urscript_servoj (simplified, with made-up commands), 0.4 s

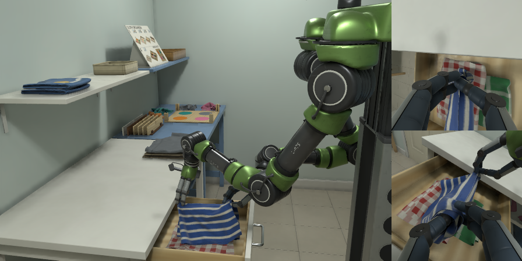R joints -16 -35 131 39 -66 39, 380 -72 836, 80 22 -56, 48 -79 37, 0, tips 0 -5 145, 12 5 147, -12 5 146. L joints -37 25 82 6 -90 120, 559 -67 833, 23 41 -88, 0 -90 -43, 0, tips 0 5 144, 12 -3 146, -12 -5 145. Torso joints 578. Base. Camera 267 1079 1451, 19 -94 -28, -98 -19 -3
right: servoj([-0.2787, -0.6114, 2.2818, 0.6766, -1.1471, 0.6798])
right: rq_move(255)
right: set_thumb([0.000, -0.005, 0.145])
right: set_index([0.012, 0.005, 0.147])
right: set_middle([-0.012, 0.005, 0.146])
left: servoj([-0.6371, 0.4334, 1.4357, 0.1084, -1.5646, 2.0940])
left: rq_move(255)
left: set_thumb([0.000, 0.005, 0.144])
left: set_index([0.012, -0.003, 0.146])
left: set_middle([-0.012, -0.005, 0.145])
set_torso([0.578])
set_base([0.000, 0.000, 0.0000])

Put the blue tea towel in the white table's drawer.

right: servoj([-0.2562, -0.6215, 2.2713, 0.6847, -1.1194, 0.7361])
right: set_thumb([0.000, 0.022, 0.128])
right: set_index([0.012, -0.017, 0.135])
right: set_middle([-0.012, -0.015, 0.135])
left: servoj([-0.6644, 0.4550, 1.3866, 0.0894, -1.5312, 2.1089])
left: set_thumb([0.000, -0.017, 0.130])
left: set_index([0.012, 0.015, 0.135])
left: set_middle([-0.012, 0.011, 0.137])
set_base([0.000, 0.000, 0.0001])
